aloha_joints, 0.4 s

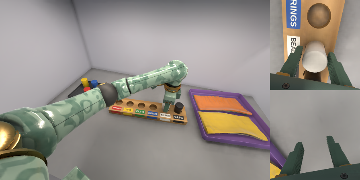R joints 129 58 -124 123 -110 88 -64, 433 -271 908, 1 -1 -100, -99 -14 -1, 45. L joints 75 15 -57 77 108 -134 24, 575 98 854, 0 0 -100, 97 24 0, 47. Torso joints 246. Base. Head 32 41. Camera 178 44 1288, 64 39 -66, 52 -85 0
[1.304, 0.257, -0.997, 1.346, 1.879, -2.347, 0.414, 0.43, 2.245, 1.015, -2.160, 2.143, -1.924, 1.538, -1.122, 0.40, 0.246, 0.000, 0.000, 0.000, 0.550, 0.722]

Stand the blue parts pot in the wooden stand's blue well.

[1.325, 0.263, -1.005, 1.351, 1.911, -2.362, 0.432, 0.49, 2.245, 1.015, -2.160, 2.143, -1.924, 1.539, -1.122, 0.40, 0.246, 0.000, 0.000, 0.000, 0.548, 0.723]
